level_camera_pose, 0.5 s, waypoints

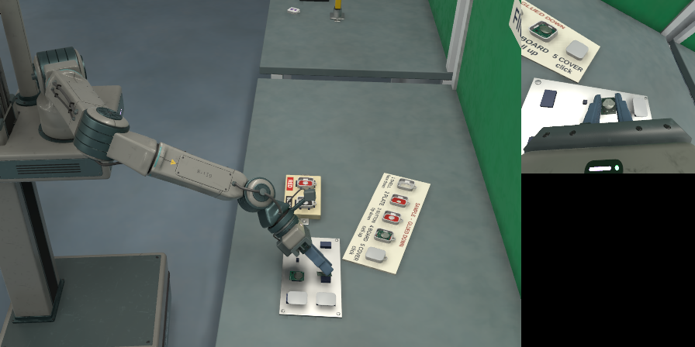R 141 1072 1097, 69 64 -33, -1 -45 -89, 25. Camera 1101, 0 60 80, 100 0 0
R535768524569564467499455411025

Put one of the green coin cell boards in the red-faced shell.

R535768524569564467499455411019
